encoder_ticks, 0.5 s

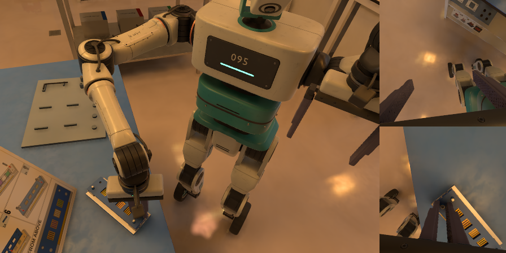R joints 90 17 -101 76 -87 80 -157, 519 -68 41, 0 0 -100, 59 -81 0, 15. L joints -1 124 39 128 -41 94 -128, 263 264 315, 0 0 -100, 0 -100 0, 128. Torso joints 392. Base. Camera 737 162 745, -61 -30 -74, -51 86 7
3073,2239,901,2918,1056,2953,266,15,2035,3457,2496,3501,1582,3114,593,128,392,0,0,2048

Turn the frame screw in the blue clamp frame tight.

3075,2239,899,2921,1052,2950,459,0,2035,3457,2496,3500,1582,3114,593,128,392,0,0,2048
